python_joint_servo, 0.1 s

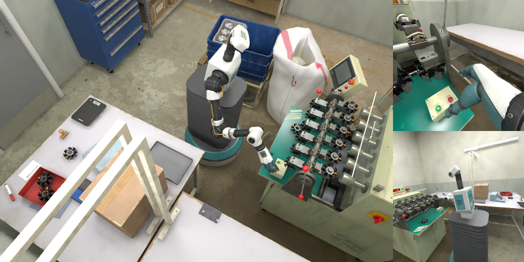R joints 28 22 110 7 -76 68, 610 -347 867, 52 35 -78, 62 -78 7, 96, tips 15 -11 123, 21 105 124, 4 105 125, -13 106 121, -28 104 103. Torso joints 222. Base. Camera 601 -1257 2469, -28 44 -85, 84 54 0
arm.servo_j([0.490, 0.387, 1.913, 0.129, -1.327, 1.195])
arm.gripper.move(0.096)
arm.move_thumb(0.015, -0.011, 0.123)
arm.move_index(0.021, 0.105, 0.124)
arm.move_middle(0.004, 0.105, 0.125)
arm.move_ring(-0.013, 0.106, 0.121)
arm.move_little(-0.028, 0.104, 0.103)
torso.move(0.222)
base.move(0.000, 0.000, 0.000)

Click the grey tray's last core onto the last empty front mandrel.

arm.servo_j([0.464, 0.385, 1.965, 0.101, -1.361, 1.227])
arm.move_thumb(0.015, -0.012, 0.124)
arm.move_index(0.021, 0.105, 0.125)
arm.move_little(-0.028, 0.104, 0.102)
